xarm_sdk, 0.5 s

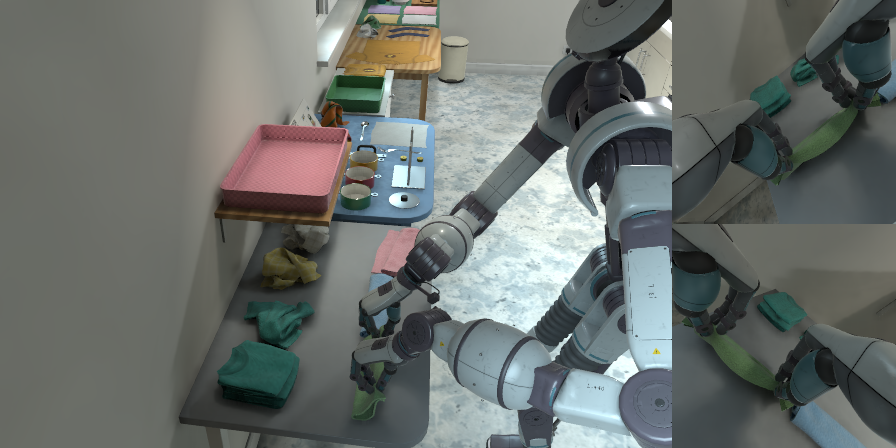R 520 211 832, -1 -1 -100, 98 18 -1, 1, tips 22 43 154, 30 64 155, 6 64 155. L 515 370 829, -1 1 -100, -99 16 2, 0, tips 22 -46 154, 30 -68 155, 6 -66 155. Base. Camera 456 1285 1892, 13 -82 -56, -99 -15 -1
right.set_servo_cartesian([519.7, 210.6, 832.1, -179.3, 0.3, 100.5])
right.set_gripper_position(5)
right.move_thumb(21.6, 42.8, 154.4)
right.move_index(29.6, 64.3, 155.4)
right.move_middle(6.2, 63.5, 155.2)
left.set_servo_cartesian([515.2, 370.3, 829.4, 179.1, 0.3, -99.5])
left.set_gripper_position(3)
left.move_thumb(22.0, -46.3, 154.0)
left.move_index(30.5, -68.1, 155.1)
left.move_middle(5.8, -66.3, 154.7)
base.move(0.0, 0.0, 0.0)

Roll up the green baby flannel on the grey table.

right.set_servo_cartesian([543.5, 210.2, 847.1, -177.9, 0.1, 100.4])
right.set_gripper_position(0)
right.move_thumb(21.7, 56.2, 150.6)
right.move_index(29.2, 56.3, 152.6)
right.move_middle(5.9, 60.2, 153.5)
left.set_servo_cartesian([539.2, 370.1, 844.8, 178.0, 0.1, -99.5])
left.set_gripper_position(0)
left.move_thumb(22.0, -58.0, 150.1)
left.move_index(30.0, -62.0, 152.8)
left.move_middle(6.3, -62.9, 153.8)
